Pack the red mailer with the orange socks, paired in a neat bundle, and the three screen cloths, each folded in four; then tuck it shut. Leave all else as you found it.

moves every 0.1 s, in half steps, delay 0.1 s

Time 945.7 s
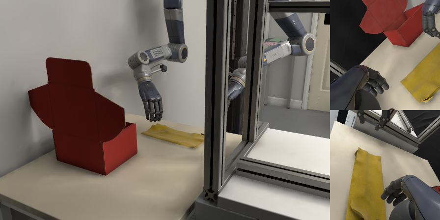C520 R487619563498600502547502412040t515519625i521574625m504574625r487575622l472576609e512571650 L546611537483597486574522564038t515480624i521426625m504426625r487425622l472424609e641558602

R495480496502488499500 L495474496508508489500e490510466
L498492501
R501498502500500500500
hold
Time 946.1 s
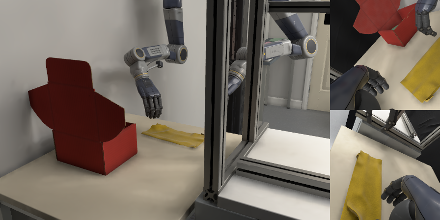C520 R486615562498600503553503416040t515519625i521574625m504574625r487575622l472576609e511572644 L546606536489599491578514561039t515480624i521426625m504426625r487425622l472424609e640560594

R501500502 L500500504500502500500
L496502509501512497500
L494504515502524495500
L495506519502530495500
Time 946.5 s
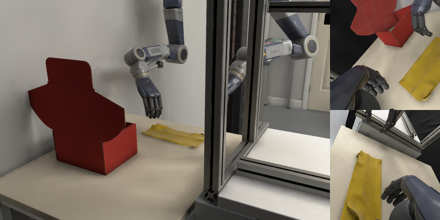C520 R486615562498600503553503415040t515519625i521574625m504574625r487575622l472576609e511572644 L545607537490599492582513556039t515480624i521426625m504426625r487425622l472424609e641560593

L496506521502532495500
L496506521502530495500
L493506520502530495500
L493508520502530495500
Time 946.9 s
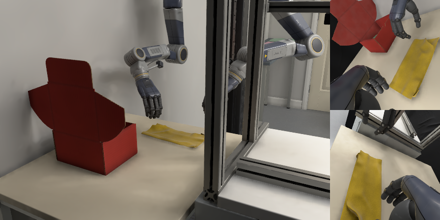C520 R486615562498600503553503415040t515519625i521574625m504574625r487575622l472576609e511572644 L544608541493600496593508535039t515480624i521426625m504426625r487425622l472424609e643558585

L493508520502530495500
L493506520503530494500e498494455
L493506520503530494500
L493506520502530495500
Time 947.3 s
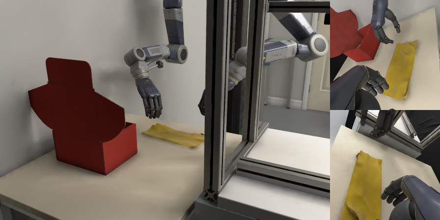C520 R486615562498600503553503415040t515519625i521574625m504574625r487575622l472576609e511572644 L542610546497600499599503513039t515480624i521426625m504426625r487425622l472424609e642557577

L495506519502528495500e485504478
L496502514501518497500e487506493
hold
hold
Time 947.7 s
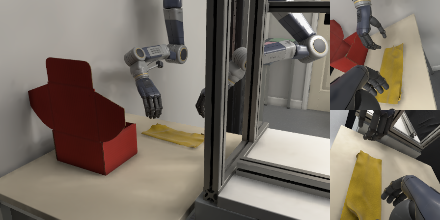C520 R486615562498600503553503415040t515519625i521574625m504574625r487575622l472576609e512572644 L541611549500600500600500496039t515480624i521426625m504426625r487425622l472424609e640557572

L501500502500500500500
R501500502500502500500t500499500i500501500m500501500r500501500l500502500
R505508504500508500500
R508516507503514501500t500498500i500502500m500502500r500502500l500502500
R508518507504516503500i500502500r500502500
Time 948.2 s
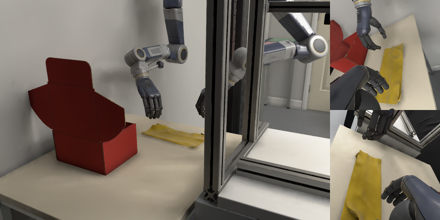C520 R486616562498600503551503414042t515518625i521575625m504575625r487575622l472578609e512572646 L541611548500600500600500496039t515480624i521426625m504426625r487425622l472424609e640558571

R508518507504516503500t500498500i500503500m500503500r500503500l500502500
R510518506503518501500m500502500
R508520507503518501500t500498500i500502500m500502500r500502500l500503500
R508520507503518501500
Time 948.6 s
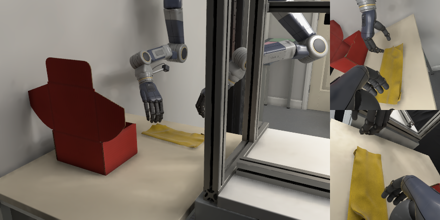C520 R488620564498600506539507408046t515516625i521578625m504578625r487578622l472580609e512571650 L541611549500600500600500496039t515480624i521426625m504426625r487425622l472424609e640558571

R508520507504518503500t500497500i500502500m500502500r500502500l500502500
R508520507504516503500
R510518506503516501500
R507520505501510502500
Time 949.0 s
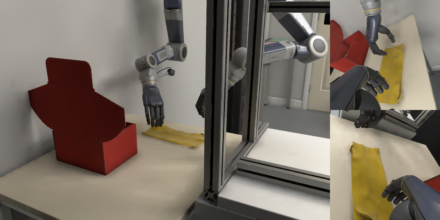C520 R490625565497600509527510404051t515514625i521579625m504580625r487580622l472582609e512571654 L541611549500600500600500496039t515480624i521426625m504426625r487425622l472424609e640558571

R502522503
R499522503500500500500
R498520501
R501514502
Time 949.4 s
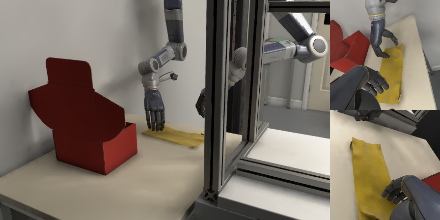C520 R491630565497599510523511403052t515513625i521580625m504580625r487580622l472582609e512571656 L541611549500600500600500496039t515480624i521426625m504426625r487425622l472424609e640558571

R501508502
R501504502
R501504502t500501500r500498500l500498500
R502502499t501506499i500497500m500499500r500494500l500494500
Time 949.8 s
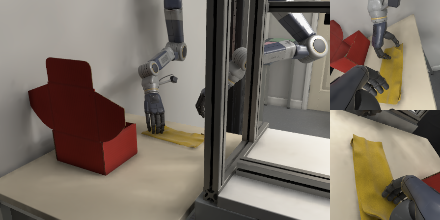C520 R491632565498599510523511403052t515513625i521580625m504580625r487580622l472582609e512571656 L541611549500600500600500496039t515480624i521426625m504426625r487425622l472424609e640558572

R501500497503500501500t500504500m500497500r500497500l500497500
R502500495t500503500m500499500r500496500l500496500
Rt500506500i500496500m500498500r500496500l501497500
R501502497t500499500i500499500r500497500
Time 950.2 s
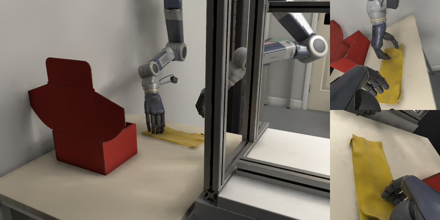C520 R491632564497599511523512403045t515517624i521577625m504578625r487576622l472578609e512571654 L541611549500600500600500496039t515480624i521426625m504426625r487425622l472424609e640558571

R501502497t500504499i500498500r500497500l500497500
R501502497t500508499i500495500m500497500r500497500l500497500
R503502496t501512498i500494499m500497500
R503502496497500499500i500495499m500497499r500497500l500498500
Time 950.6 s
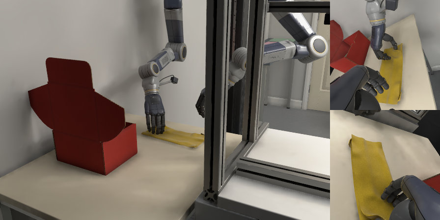C520 R491633563497599511523511403037t515522624i521573625m504575625r487572622l472574609e512571653 L541611549500600500600500496039t515480624i521426625m504426625r487425622l472424609e640558571

R501502497t501507499i500495499m500496500r500497500l500496500
R499500498496500500500r500497500
R501500497496500500500t500503500i500497500r500497500l500497500
R502500499497500499500t500504499i500497500m500497500r500497500l500497500
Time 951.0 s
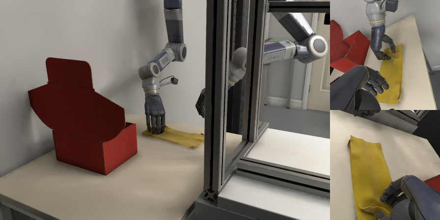C520 R491633562498600509523510403021t516532622i521567624m504570624r487568622l472570609e512571653 L541611548500600500600500496039t515480624i521426625m504426625r487425622l472424609e640558571

Ri500497500r500497500l500497500
Rt500503500i500497500m500497500r500497500l500497500
Rt500502500i500497500
Rt500502500m500498500r500498500l500498500
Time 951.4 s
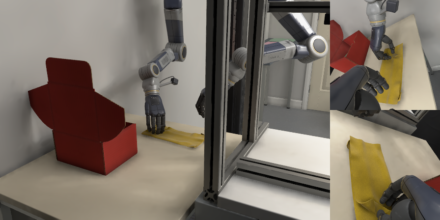C520 R491633562498600508523508403013t516537622i521562624m504566624r487563622l472566609e512571653 L541611549500600500600500496039t515480624i521426625m504426625r487425622l472424609e640558572

Rt500502500i500497500m500498500r500497500l500497500
Rt499500500i500499500
Rt499498501r500498500l500498500
Rt499496501i500501500r500498500l500498500
Ri500502501m500500501
R499500503t500496501
R499500503496500500500t500497501
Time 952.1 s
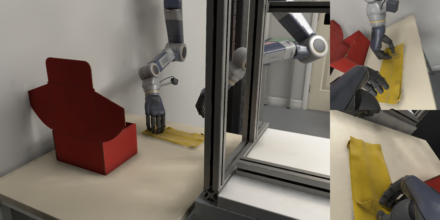C520 R491633562498600508523508403013t515535623i521562625m504564625r487559622l472561609e512571653 L541611549500600500600500496039t515480624i521426625m504426625r487425622l472424609e640558571

R500502504493500499500
R500504504492500498500r500499500l500499500
R500504504492500498500
R498504505t500498500i500502500m500501500r500502500l500502500
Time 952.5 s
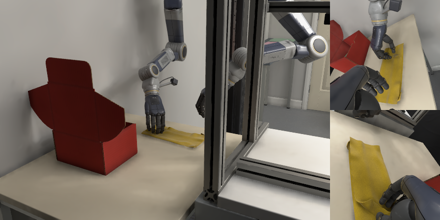C520 R491633562499600503523503403016t515532624i521561625m504564625r487559622l472561609e512571655 L541611549500600500600500496039t515480624i521426625m504426625r487425622l472424609e640558572

R499504507t500496500i500504500m500503500r500507500l500507500
R499504507t500491500i500509500m500506500r500512500l499512500
R499504510500500500500t500494501i500506501m500504501r500508500l500508500
R499504510499500498500t500492501i500511501m500509501r500509500l501509500
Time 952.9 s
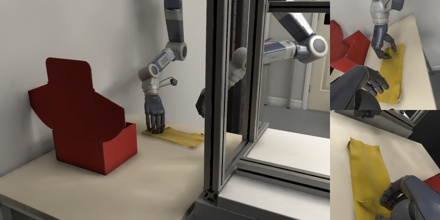C520 R491633563499600501523502403025t515526624i521566624m504567624r487567622l472570609e512570657 L541611549500600500600500496039t515480624i521426625m504426625r487425622l472424609e640558571

R499504510t500496501i500509501r500504500l501504500
R500504509500500500500t500494500i500513500m500511500r500506500l500506500
R500504509t500497499i500509500m500507500r500502500l500502500
R499504507500500500500t500492499i500511500m500510500r500505500l500505500
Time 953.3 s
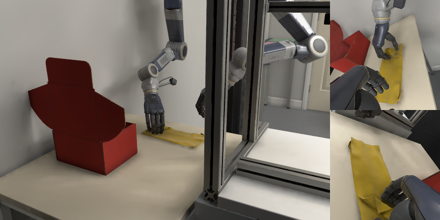C520 R491633564500600500522500403040t515521625i521576625m504576625r487574622l472577610e512570658 L541611549500600500600500496039t515480624i521426625m504426625r487425622l472424609e640558571

R499504507t500493500i500509500r500504500e493500508
R500504509t500493501i500510500m500508501r500506500l500506500
R500504509t500493501i500509500m500508501r500506500l500506500
R499504510t500492500
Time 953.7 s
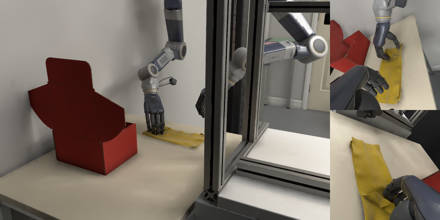C520 R491633565500600500522500403055t515515624i521586625m504584625r487580622l472582610e512570660 L541611549500600500600500496039t515480624i521426625m504426625r487425622l472424609e640558571

R499504510t500492500i500501500
Rt501492499i500495500
Rt501499500i500499500r500499500l500499500
Rt501506500i500498500m500499500
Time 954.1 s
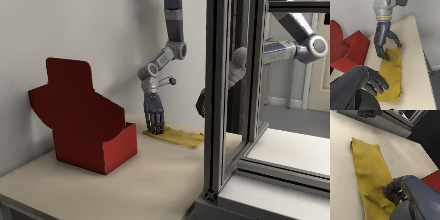C520 R490633566500600500522500403061t515511624i521587625m504587625r487583622l472586610e512570660 L541611549500600500600500496039t515480624i521426625m504426625r487425622l472424609e640558571

Rt501512500i500496501m500497500
Rt501513499i500495501
Ri500495500m500496500r500499500l500498500
Rt500504500r500497500l500497500
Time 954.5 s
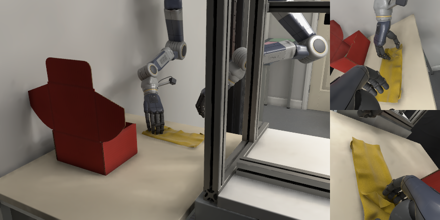C520 R490633566500600500522500403048t516522624i521585626m504585625r487582622l472584610e512570660 L541611549500600500600500496039t515480624i521426625m504426625r487425622l472424609e640558571

Rt499499500m500497500r500496500l500496500
Ri500498500m500497500r500496500l500496500
Rr500497500
Rt500498501
Rt500498501
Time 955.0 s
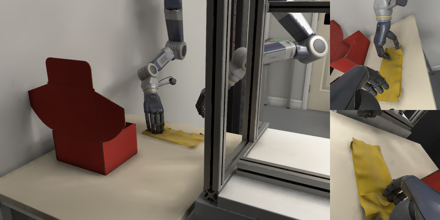C520 R490633566500600500522500403043t515523624i521583625m504580625r487577622l472579610e512570660 L541611549500600500600500496039t515480624i521426625m504426625r487425622l472424609e640558571

R500502504t500498501r500499500
R500496504l500499500
R500490504r500499500
R501486502r500499500
R502484499500498500500t500499500
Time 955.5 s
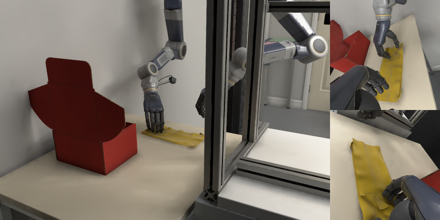C520 R490632566500600500522500403044t515522624i521582625m504580625r487576622l472578610e512570661 L541611549500600500600500496039t515480624i521426625m504426625r487425622l472424609e640558571

R502478492500494500500t500496500r500502500l500502500
R500474484498490501500t500493500i500499500r500504500l500504500
R499474482500488500500t500493500m500501500r500505500l500505500
R500476484500488500500t500496500i500498500m500499500r500502500l500502500
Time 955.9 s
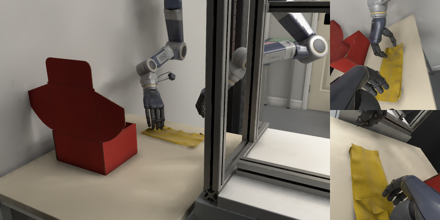C520 R490627564499600500528500404049t515517624i521581625m504580625r487579622l472581610e512570659 L541611549500600500600500496039t515480624i521426625m504426625r487425622l472424609e640558571

R500474484499490498500
R500478488499492498500
R502488495
hold
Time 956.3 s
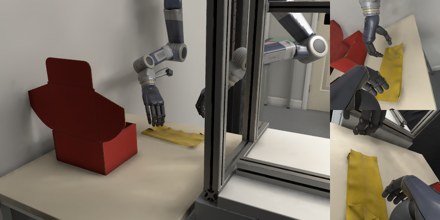C520 R490623560500600500534500406050t515514624i521580625m504579625r487580622l472582610e512571653 L541611549500600500600500496039t515480624i521426625m504426625r487425622l472424609e640558571

hold
R503504501501504502500t500502500i500499500r500498500l500498500
R503508501501506502500t500507499i500497499m500499500r500495500l500495500
R503510501500508500500t500505500i500495500m500496500l500497500
